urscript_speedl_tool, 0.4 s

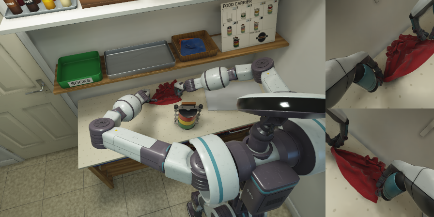R 99 1188 983, -1 100 3, -47 -3 88, 4, tips 22 46 154, 30 70 155, 6 70 155. L -151 1187 920, -1 100 8, 2 8 -100, 0, tips 21 -54 150, 31 -71 154, 6 -64 151. Base. Camera 2036, -2 81 58, 100 2 0

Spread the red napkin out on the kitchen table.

speedl(in_tool([-0.005, -0.022, 0.009, 0.03, 0.00, 0.18]), a=5) # right
rq_move(165) # right
set_thumb([-0.001, -0.023, -0.001]) # right
set_index([0.000, 0.024, -0.003]) # right
set_middle([-0.001, 0.033, 0.001]) # right
speedl(in_tool([0.000, 0.000, 0.000, 0.00, 0.00, 0.00]), a=5) # left
rq_move(255) # left
set_thumb([0.000, 0.000, 0.000]) # left
set_index([0.000, 0.000, 0.000]) # left
set_middle([0.000, 0.000, 0.000]) # left
set_base([0.000, 0.000, 0.000])
